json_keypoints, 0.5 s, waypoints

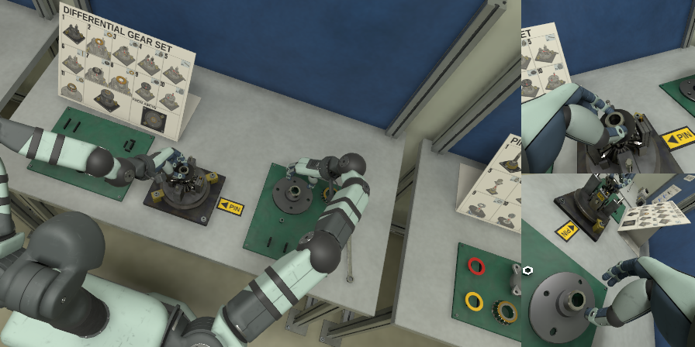R 589 -311 974, 0 1 -100, 17 98 1, 48, tips 13 9 104, 20 70 105, 5 70 105, -8 34 55. L 484 5 1009, 10 -62 -78, -99 -14 -2, 13, tips 14 -22 104, 12 -57 105, 6 -38 53, -8 -36 47. Base. Camera 33 -221 2039, 45 2 -89, 31 -94 13
{"right": {"points": [588.7, -312.4, 1094.3, 582.7, -344.5, 974.0, 594.4, -277.9, 974.7], "thumb": [12.7, 9.3, 104.4], "index": [19.6, 69.5, 105.4], "middle": [5.2, 69.7, 105.2], "ring": [-8.4, 33.7, 55.5]}, "left": {"points": [471.2, 80.0, 1102.2, 467.4, 3.1, 1008.6, 499.8, 7.7, 1009.3], "thumb": [14.4, -21.9, 104.3], "index": [12.3, -56.7, 105.2], "middle": [5.5, -37.7, 52.5], "ring": [-8.4, -35.8, 46.7]}, "base": [0.0, 0.0, 0.000]}

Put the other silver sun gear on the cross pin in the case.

{"right": {"points": [588.8, -312.0, 1094.4, 582.8, -344.2, 974.2, 594.6, -277.5, 974.7], "thumb": [12.9, 9.1, 104.4], "index": [19.6, 69.1, 105.4], "middle": [5.2, 70.4, 105.1], "ring": [-8.7, 33.7, 55.7]}, "left": {"points": [471.1, 80.3, 1080.5, 473.0, 4.5, 987.0, 493.1, 7.3, 987.3], "thumb": [16.0, -37.3, 100.2], "index": [15.3, -41.8, 100.3], "middle": [5.5, -37.2, 53.2], "ring": [-8.4, -35.1, 47.4]}, "base": [-0.1, 0.2, 0.000]}
